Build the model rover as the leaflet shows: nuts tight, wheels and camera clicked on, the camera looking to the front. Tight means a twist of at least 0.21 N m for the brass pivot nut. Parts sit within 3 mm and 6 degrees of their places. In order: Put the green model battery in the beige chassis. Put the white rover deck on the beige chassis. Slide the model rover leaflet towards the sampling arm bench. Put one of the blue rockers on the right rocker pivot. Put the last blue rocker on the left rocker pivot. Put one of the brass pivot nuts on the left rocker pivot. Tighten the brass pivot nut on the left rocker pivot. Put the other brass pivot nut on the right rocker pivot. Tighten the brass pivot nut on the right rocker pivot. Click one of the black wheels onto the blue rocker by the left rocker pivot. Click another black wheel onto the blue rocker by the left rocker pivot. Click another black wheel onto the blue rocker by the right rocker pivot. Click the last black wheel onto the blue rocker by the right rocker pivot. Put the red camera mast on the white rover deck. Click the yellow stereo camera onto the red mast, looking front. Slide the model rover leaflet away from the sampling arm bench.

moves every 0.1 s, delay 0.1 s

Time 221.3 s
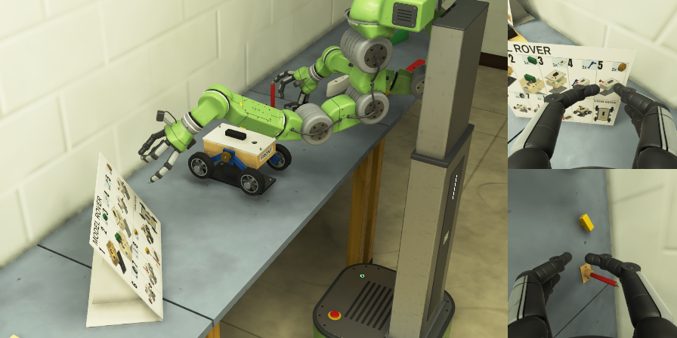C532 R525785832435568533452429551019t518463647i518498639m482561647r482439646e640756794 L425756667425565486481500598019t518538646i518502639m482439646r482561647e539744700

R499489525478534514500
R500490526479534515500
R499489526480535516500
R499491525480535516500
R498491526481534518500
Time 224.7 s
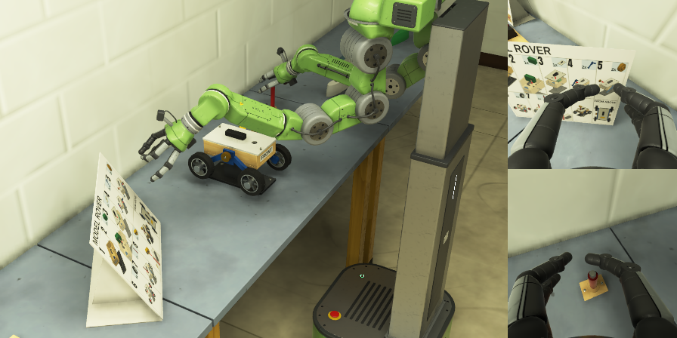C532 R515790868452564560578500563019t518463647i518498639m482559647r482441646e616759801 L425755667425565486481500598019t518538646i518502639m482439646r482561647e539744700

Rm500480502r500520502
Rm500480500r500518501
Rm500482499r500517500
Rm500483499r500516499
Rm500486499r500515499
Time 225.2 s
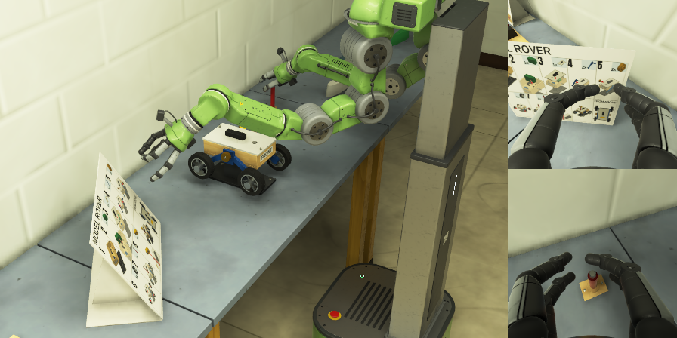C532 R515790868452564560578500563019t518463647i518498639m482532648r482466648e616759801 L425755667425565486481500598019t518538646i518502639m482439646r482561647e539744700

Rm500486499r500514499
Rm500486498r500513499
Rm500487498r500513498
Rm500487498r500513498
Rm500488497r500513497
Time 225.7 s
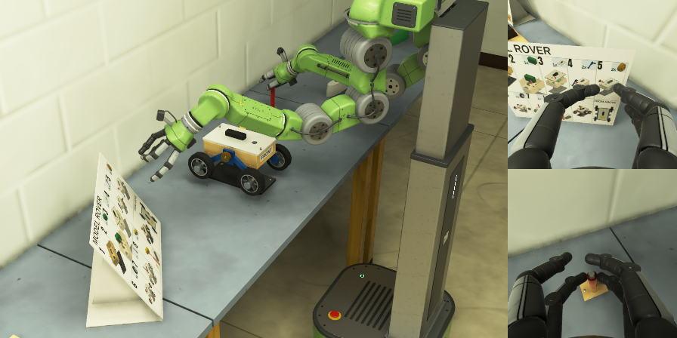C532 R515790868452564560578500563019t518463647i518498639m482513647r482485647e616759801 L425755667425565486481500598019t518538646i518502639m482439646r482561647e539744700

Rm500486496r500514496
R501498500
R501489500m500486495
R501478499500499500500
R500465492499497499500
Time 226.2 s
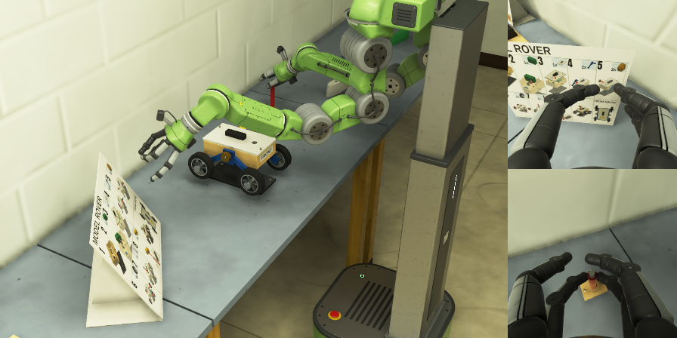C532 R515786868452564560578500563019t518463647i518498639m482513648r482486648e616758802 L425755667425565486481500598019t518538646i518502639m482439646r482561647e539744700

R499458483499495499500
R496461467499491498500
R494471452498488498500
R493477444498486498500
R493480443498486498500
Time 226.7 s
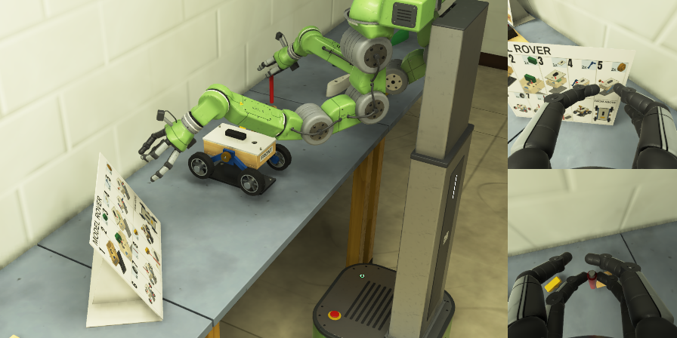C532 R512770852445566551568499573019t518463647i518498639m482513648r482486648e616754800 L425755667425565485481500598019t518538646i518502639m482439646r482561647e539744700

R492481443498485498500
R492481442498485498500
R492481442498485499500
R492480442498485500500
R493480442499485500500
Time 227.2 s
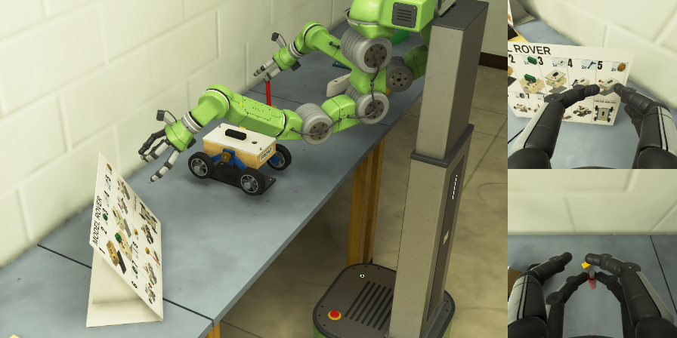C532 R507760822436569534547500588019t518463647i518498639m482513648r482486648e617750798 L425755667425565485481500598019t518538646i518502639m482439646r482561647e539744700

R493481442499485500500
R492482442499485500500
R492481441499485500500
R493482441499485501500
R493482442499485502500
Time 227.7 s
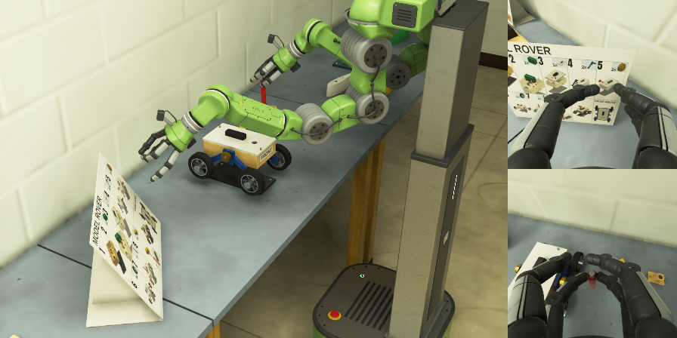C532 R502750788429569515521500598019t518463647i518498639m482513648r482486648e612746794 L425755667425565485481500598019t518538646i518502639m482439646r482561647e539744700

R492483442499485502500
R492484442499485502500
R493486441499485503500
R493490442500486503500
R494498451500488503500
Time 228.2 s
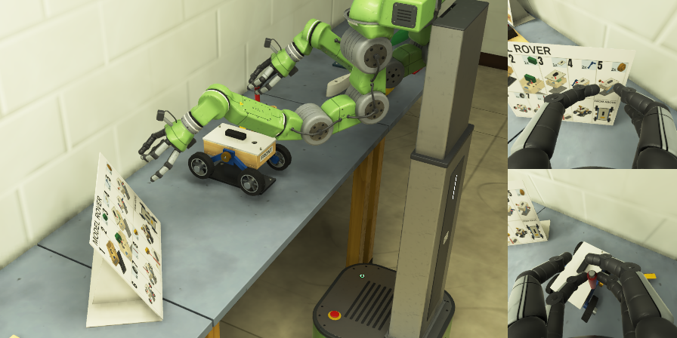C532 R498743760425566498498500600019t518463647i518498639m482513648r482486648e605743789 L425755667425565485481500598019t518538646i518502639m482439646r482561647e539744700

R496505463499490502500
R499511478499493502500
R500512491499496502500
R501508499500498501500
hold
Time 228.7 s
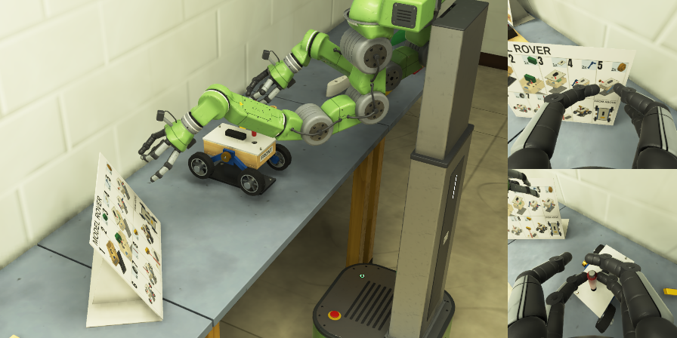C532 R496747746424564488485500599019t518463647i518498639m482513648r482486648e603744785 L425755667425565486481500598019t518538646i518502639m482439646r482561647e539744700

hold
hold
R502500500
R502502500
R502504501
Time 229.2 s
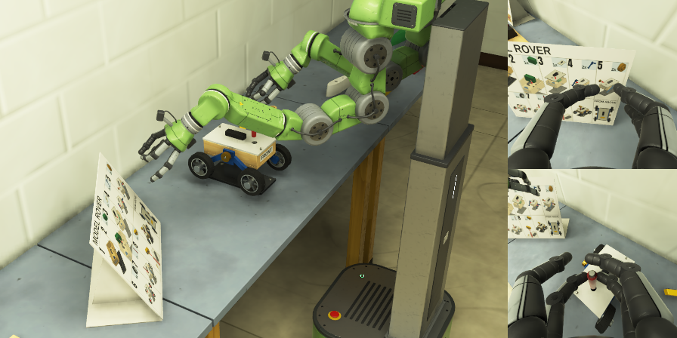C532 R496747746424564488485500599019t518463647i518498639m482513648r482486648e603744785 L425755667425565486481500598019t518538646i518502639m482439646r482561647e539744700

R502505501
R502505501
R501505500
R501505500
R502505500
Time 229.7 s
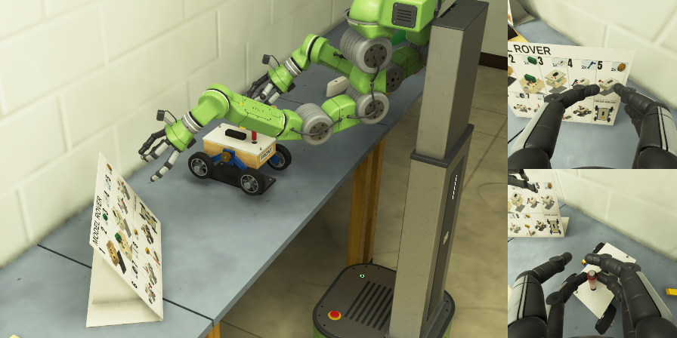C532 R496750746424564488485500599019t518463647i518498639m482513648r482486648e604745786 L425755667425565486481500598019t518538646i518502639m482439646r482561647e539744700

R502505501
R502505501
R501505501
R502505500
R502505500
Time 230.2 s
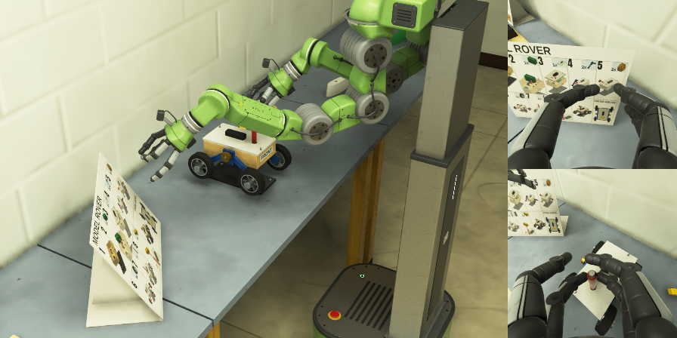C532 R496753746424564488485500599019t518463647i518498639m482513648r482486648e605746786 L425755667425565486481500598019t518538646i518502639m482439646r482561647e539744700

R502505500
R501505500
R501506501
R502506501
R502505501
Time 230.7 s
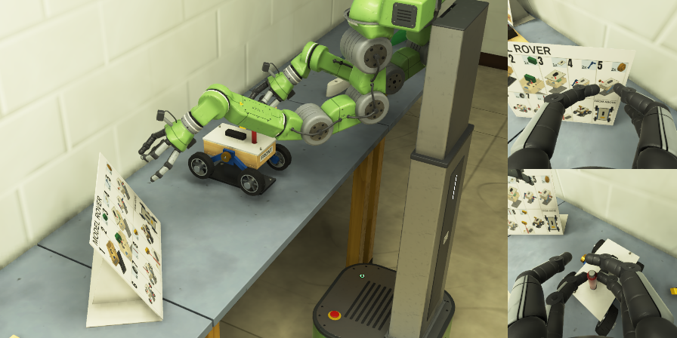C532 R496757746424564488485500599019t518463647i518498639m482513648r482486648e606748787 L425755667425565486481500598019t518538646i518502639m482439646r482561647e539744700

R502504500
R501505500
R501505500
R501505500
R502505500
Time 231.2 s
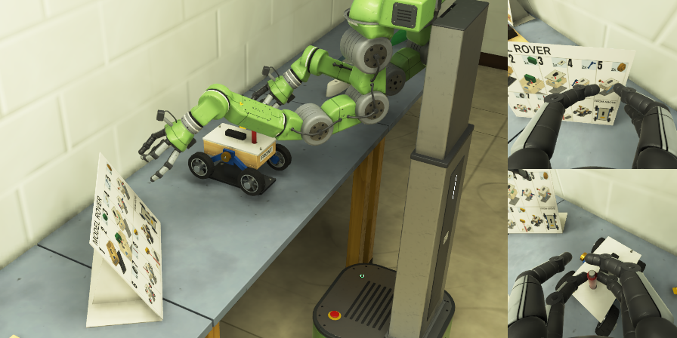C532 R496760746424564488485500599019t518463647i518498639m482513648r482486648e606749787 L425755667425565486481500598019t518538646i518502639m482439646r482561647e539744700

R502505501
R502505501
R502505500
R501505500
R501505500
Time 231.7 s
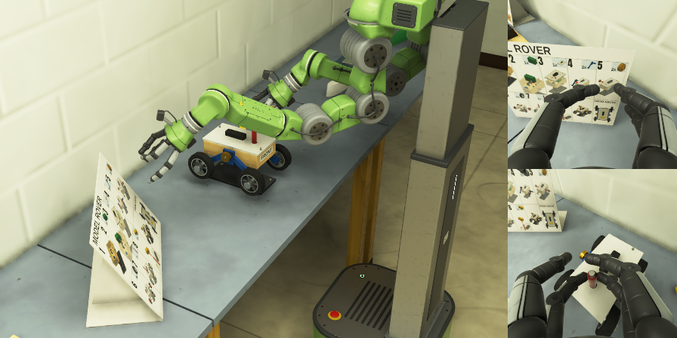C532 R496763746424564488485500599019t518463647i518498639m482513648r482486648e607750788 L425755667425565486481500598019t518538646i518502639m482439646r482561647e539744700

R501505501
R502506501
R502504501
hold
hold
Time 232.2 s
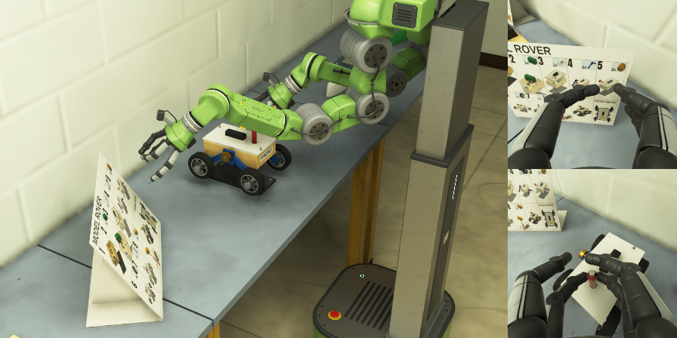C532 R496764746424564488485500599019t518463647i518498639m482513648r482486648e608750788 L425755667425565486481500598019t518538646i518502639m482439646r482561647e539744700

Rm500491497r500509497
Rm500510500r500489500
Rm500508499r500491499
Rm500508498r500492498
Rm500510499r500490499
R502499500m500509500r500493500
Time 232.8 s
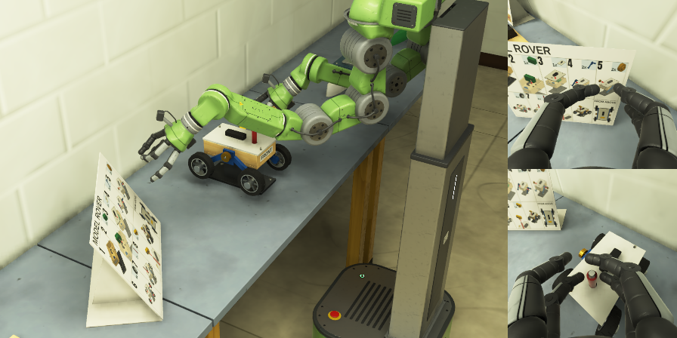C532 R496766746424564488485500599019t518463647i518498639m482520647r482478647e608751788 L425755667425565486481500598019t518538646i518502639m482439646r482561647e539744700

Rm500506501r500496501
hold
hold
hold
R506489501
R510478503501499500500
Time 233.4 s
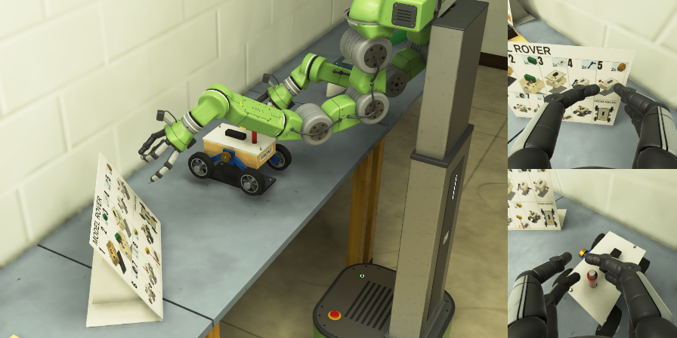C532 R496765746424564488485500599019t518463647i518498639m482528647r482472647e608751788 L425755667425565486481500598019t518538646i518502639m482439646r482561647e539744700

R511471509509493499500
R509471517520487499500
R505479525529481498500
R500489531534477496500
R496495533535475495500
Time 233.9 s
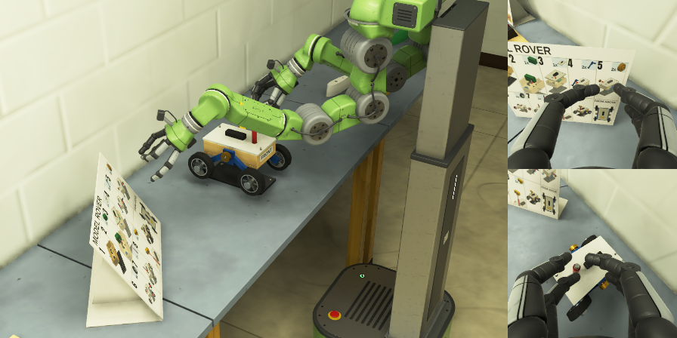C532 R500753754428569493464471589019t518463647i518498639m482528647r482472647e607746788 L425755667425565486481500598019t518538646i518502639m482439646r482561647e539744700

R495497533535474494500
R496498533535473493500
R496500533534472492500
R496502533533472492500
R496504532532471491500
